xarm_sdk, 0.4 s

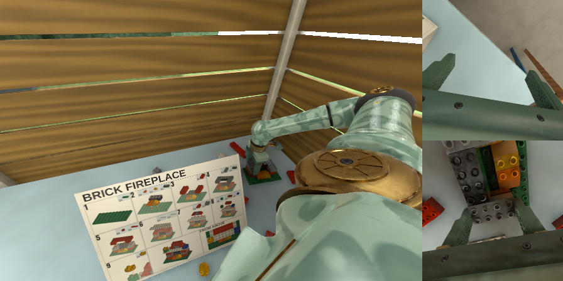R 296 -512 789, 0 1 -100, -79 61 1, 63. L 351 290 1010, 0 0 -100, 0 100 0, 110. Base. Head -48 40. Camera 154 -63 1310, 51 -57 -64, -74 -67 0
right.set_servo_cartesian([295.8, -512.0, 788.5, 179.7, 0.2, -127.9])
right.set_gripper_position(484)
left.set_servo_cartesian([350.9, 290.2, 1009.6, 179.8, 0.2, -179.7])
left.set_gripper_position(850)
base.move(0.0, 0.0, 0.0)
head.move(-48.1, 40.1)

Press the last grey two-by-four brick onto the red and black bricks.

right.set_servo_cartesian([295.4, -511.2, 781.3, 179.7, 0.2, -127.9])
right.set_gripper_position(407)
left.set_servo_cartesian([350.9, 290.4, 1009.5, 179.8, 0.2, -179.7])
